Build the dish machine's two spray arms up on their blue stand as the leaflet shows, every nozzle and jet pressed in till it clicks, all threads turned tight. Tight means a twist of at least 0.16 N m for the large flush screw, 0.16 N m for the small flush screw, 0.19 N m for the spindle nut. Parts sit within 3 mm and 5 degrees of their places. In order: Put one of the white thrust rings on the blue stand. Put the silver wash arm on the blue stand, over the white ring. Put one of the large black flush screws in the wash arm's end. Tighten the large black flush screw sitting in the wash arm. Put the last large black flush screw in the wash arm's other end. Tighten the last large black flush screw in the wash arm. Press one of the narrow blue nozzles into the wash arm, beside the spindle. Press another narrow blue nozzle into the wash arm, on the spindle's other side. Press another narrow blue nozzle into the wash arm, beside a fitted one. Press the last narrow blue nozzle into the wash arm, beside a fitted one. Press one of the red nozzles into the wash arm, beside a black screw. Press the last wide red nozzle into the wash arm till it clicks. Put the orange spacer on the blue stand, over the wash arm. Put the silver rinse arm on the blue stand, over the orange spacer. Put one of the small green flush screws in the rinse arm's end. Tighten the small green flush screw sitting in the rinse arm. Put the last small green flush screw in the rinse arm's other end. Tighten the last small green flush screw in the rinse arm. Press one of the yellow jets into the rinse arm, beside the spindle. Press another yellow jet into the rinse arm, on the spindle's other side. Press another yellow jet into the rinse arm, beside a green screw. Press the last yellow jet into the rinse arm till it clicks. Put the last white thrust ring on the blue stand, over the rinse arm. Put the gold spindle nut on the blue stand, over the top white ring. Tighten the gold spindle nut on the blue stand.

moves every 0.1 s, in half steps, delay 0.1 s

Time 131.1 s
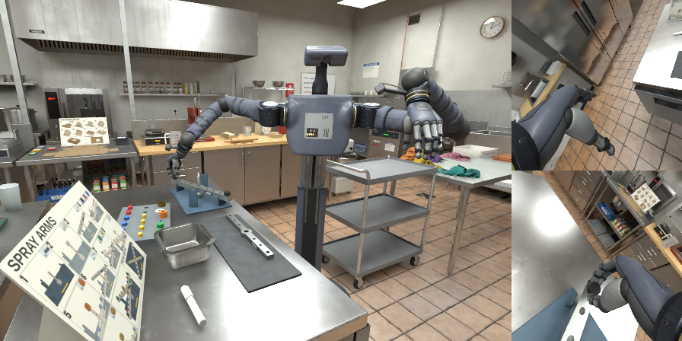C515 R395602602500600500441500581020t514526624i523560625m506562626r490543556l478541551e454514635 L612538443500600500516500599096t515512623i521394624m504394625r487393622l472396602e679529500

R498502501500604500500e452540446
R498502501502604499500
R498502501502606499500
R498502501501606502500
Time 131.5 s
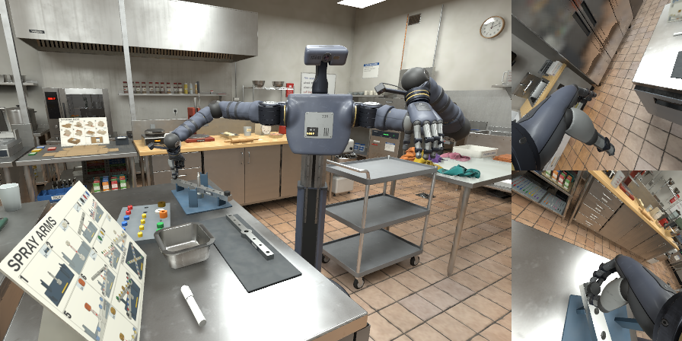C515 R395602602500600500506500600020t514526624i523560625m506563626r490543556l478541551e446521624 L612538443500600500516500599096t515512623i521394624m504394625r487393622l472396602e679528500

R498502501501602502500e476524456
R498500501500568500500
R498500501500528500500
R498502501t504516496i498490497m500496498
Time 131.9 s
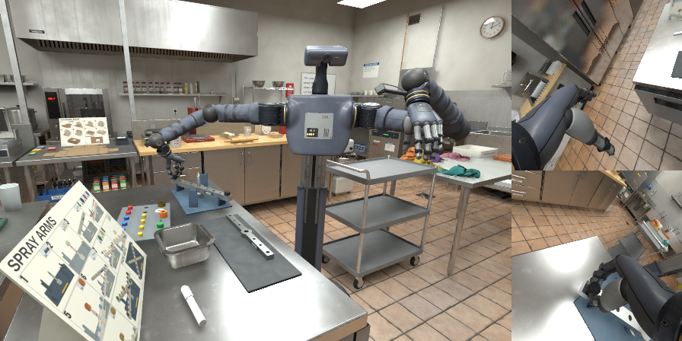C515 R396602602500600500562500579020t514527624i523560625m506563626r490543556l478541551e443524618 L612538443500600500516500599096t515512623i521394624m504394625r487393622l472396602e679529500

Rt504513497i499492498m500497499
Rt504512498i499493498
R498502501500498500500t501505499i500497499m500498500
Rt499500500i500500499m500500499
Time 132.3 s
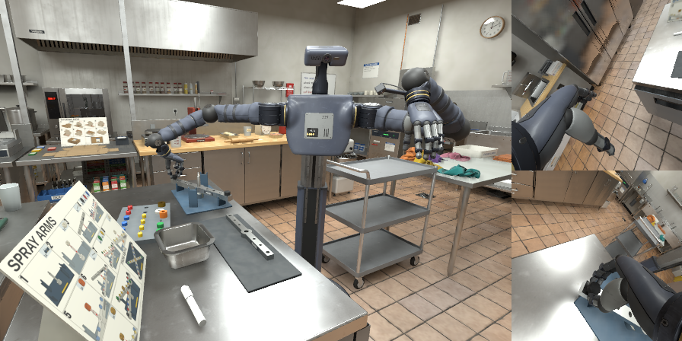C515 R396602602500600500562500579021t514526625i524561626m506563626r490543556l478541551e443524617 L612538443500600500516500599096t515512623i521394624m504394625r487393622l472396602e679529500

R498502501500494500500t500498500i500502500m500502500
R498502501500488500500t500497500i499503500m500503500
R498500501500460500500t500496500i499504500m500504500
R498500501500424500500t500495500i500508500m500507500r500498504l500500502
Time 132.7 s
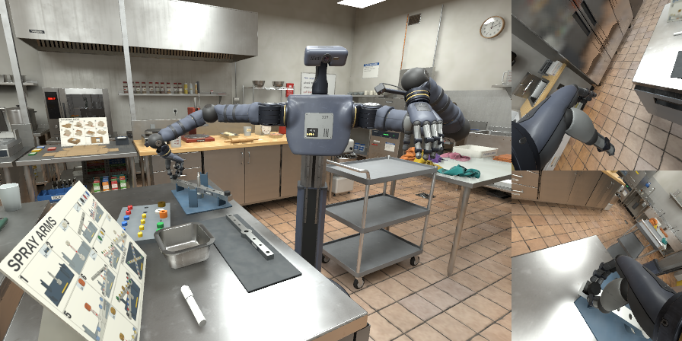C515 R395603602500600500555500583026t514524625i523563625m506566626r490543556l478541551e443523619 L612538443500600500516500599096t515512623i521394624m504394625r487393622l472396602e679529500

R500500500500404500500t501499500m500505500l500499503
R500498497500400500500t501501500m500503500r500498507l501498506e533478550
R500498497500402500500r500500504
R499498498500402500500r500500504l500500503
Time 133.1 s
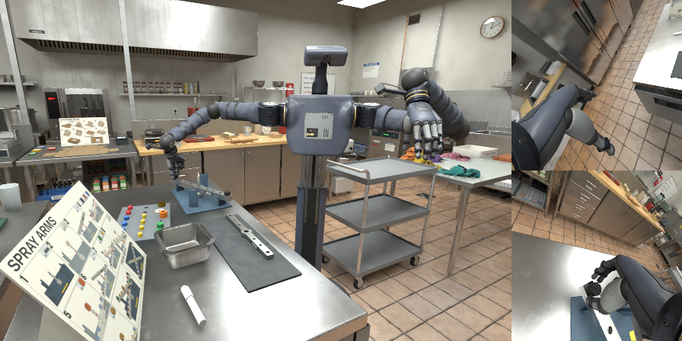C515 R395603602500600500478500598034t514522624i524571625m506571626r490541562l479540556e449518629 L612538443500600500516500599096t515512623i521394624m504394625r487393622l472396602e679529500

R499500498500400500500r500500502l500500502e545472554
R500500497498400501500r500500502l500500502
R502500499497402500500r500500502l501499502
R503500500500402500500
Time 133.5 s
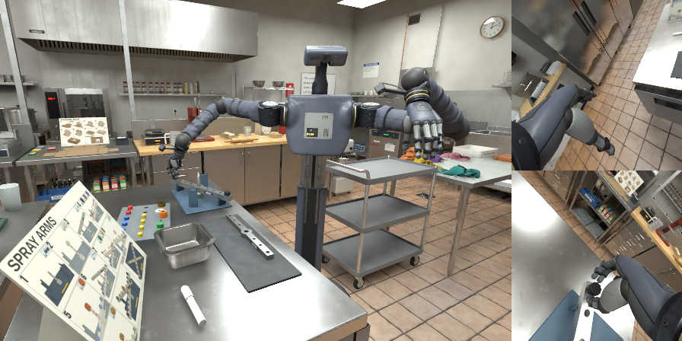C515 R395602601500600500422500563033t515523625i524571625m506571626r490541564l478540558e459511640 L612538443500600500516500599096t515512623i521394624m504394625r487393622l472396602e679529500

R502500499498400501500r500499501
R502500499497400500500r500499501
R501500502499406498500
R500500503498414501500
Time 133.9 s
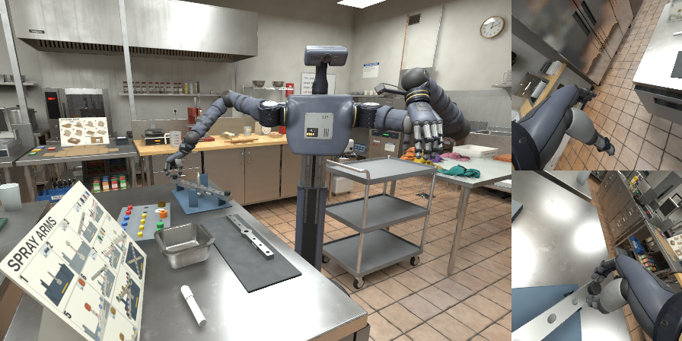C515 R396602601501600501400501492033t515523625i524571625m506571626r490540566l479539559e465501643 L612538443500600500516500599096t515512623i521394624m504394625r487393622l472396602e679529500

R497500502498418501500
R497500502498416501500
R497500500497414500500e442474416
R501502502499408498500
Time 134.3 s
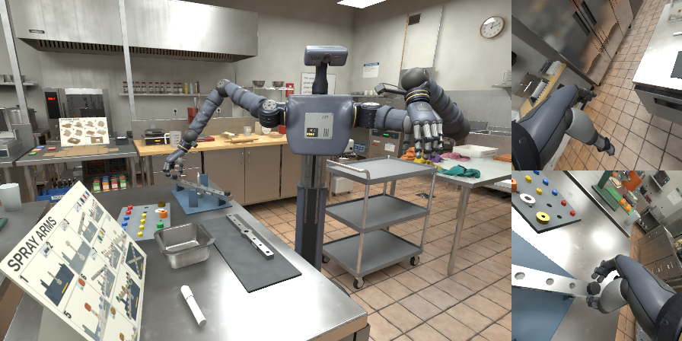C515 R396602601499600501431500427033t515523625i524571625m506571626r490540566l479539559e456490627 L612538443500600500516500599096t515512623i521394624m504394625r487393622l472396602e679529500

R501502502499404498500
R502500503499402498500
R504500502499402498500
R503500500499402498500
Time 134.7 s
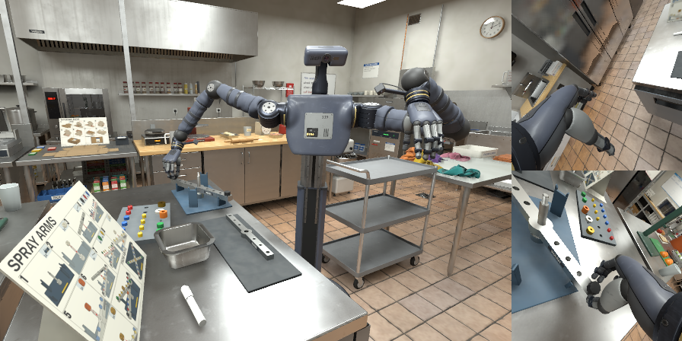C515 R396602601499600501490500401033t515523625i524571625m506571626r490540566l479539559e447498618 L612538443500600500516500599096t515512623i521394624m504394625r487393622l472396602e679529500

R500500500499400498500
R500500500500400497500
R500500500502410499500
R500500500500448500500
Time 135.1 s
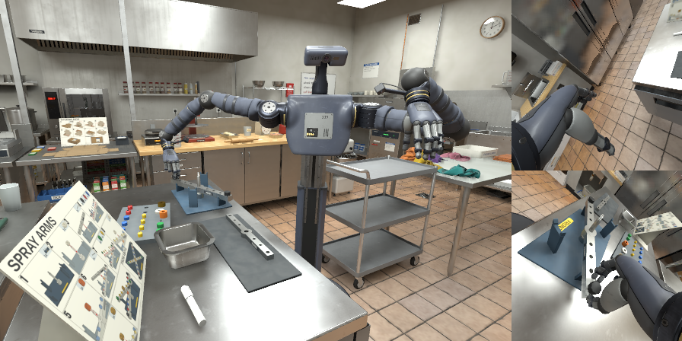C515 R396602602500600501561500421033t515523625i524571625m506571626r490540566l479539559e440510609 L612538443500600500516500599096t515512623i521394624m504394625r487393622l472396602e679529500

R502498499499484498500
R502498499
hold
hold
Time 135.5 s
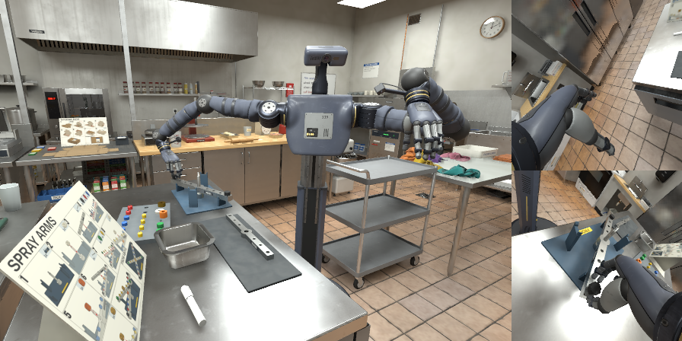C515 R396602602500600500572500431033t515523625i524571625m506571626r490540566l479539559e440512607 L612538443500600500516500599096t515512623i521394624m504394625r487393622l472396602e679529500

hold
hold
R498500497
R497500495
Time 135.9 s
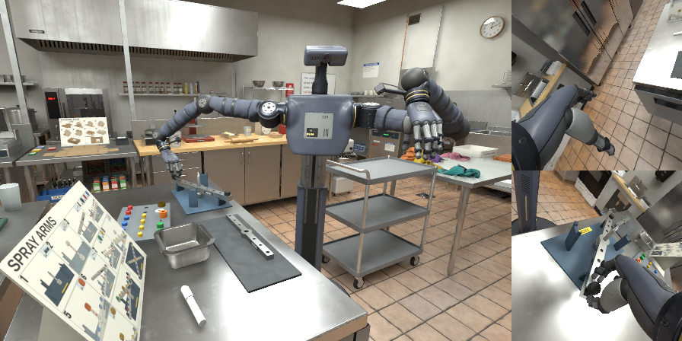C515 R396602601501600500572500430033t515523625i524571625m506571626r490540566l479539559e439512607 L612538443500600500516500599096t515512623i521394624m504394625r487393622l472396602e679529500

R498500494
hold
hold
hold
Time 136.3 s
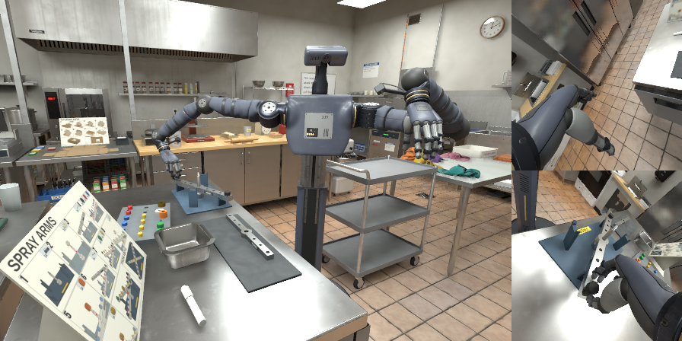C515 R396602600500600500572500430033t515523625i524571625m506571626r490540566l479539559e439512607 L612538443500600500516500599096t515512623i521394624m504394625r487393622l472396602e679529500

Rt500505500i500496500m500495500
R500498500500502500500i500495500m500494500
R500498500500504500500t500505500i500495500
R500500500500506500500t501503499i500499499m500499499
R500500500500508500500t501512497i499496499m500496498r500500498l500500499
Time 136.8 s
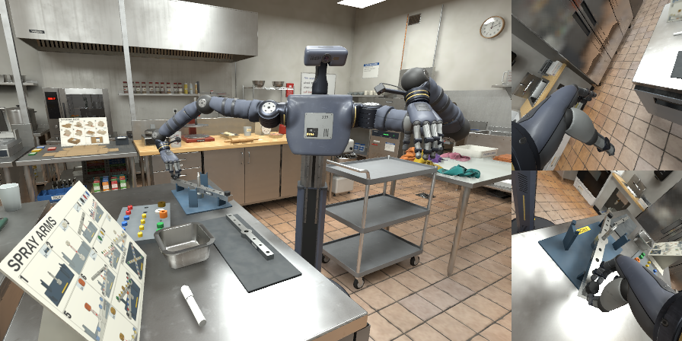C515 R396602601500600500570500429025t515526625i524566625m506565626r490540566l479539559e440512607 L612538443500600500516500599096t515512623i521394624m504394625r487393622l472396602e679529500

R502500499500516500500t502519494i499493498m500493497r500500497l500500497
R502500499501548502500t502521494i499492498m500492497l501500497
R502498499501582502500t503521493i499491497m500493497r500500497
R502498499498598501500t504521493i499490497r500500497l501501497
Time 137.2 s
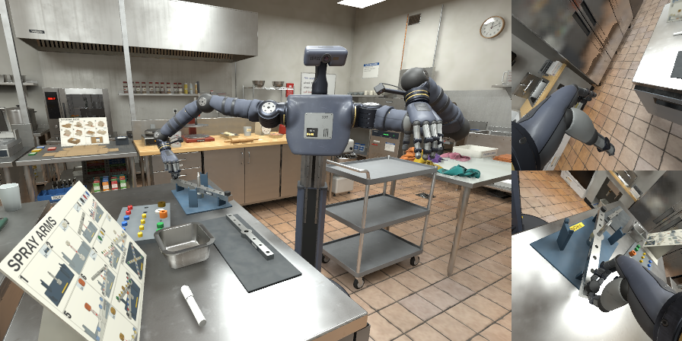C515 R395602601500600501549501413020t514529624i524565625m506563624r490540563l479539557e442506612 L612538443500600500516500599096t515512623i521394624m504394625r487393622l472396602e679529500

R502498499498602501500t504522493i498489497m499492497
R500498497500602500500t505520494i498490498m499493498r500500497
R500498497500602500500t505519495i498491498r500501497l500500498
R499498496498602501500t505517495i499492498m500495499l500500498
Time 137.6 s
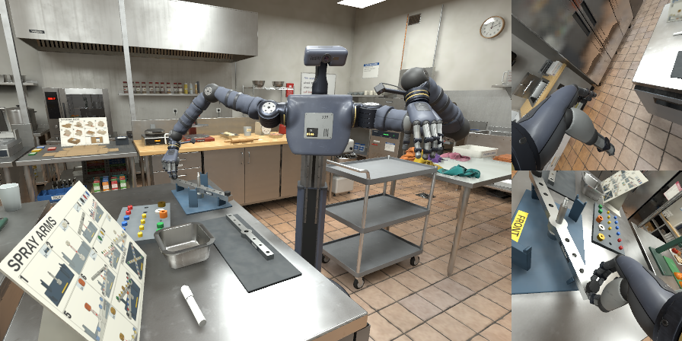C515 R395602601500600501466501406019t513529624i523564625m506562624r490540560l479540554e450494620 L612538443500600500516500599096t515512623i521394624m504394625r487393622l472396602e679529500

R499498496500600503500t504514496i499494498m500497499r500501497
R499500496501594502500t504512497i499496499m500499500l500501499
R499500496500588500500t504510498i499497499m501500500r500501498l500501499
R502500496499588498500t504508498m500501500e561560594
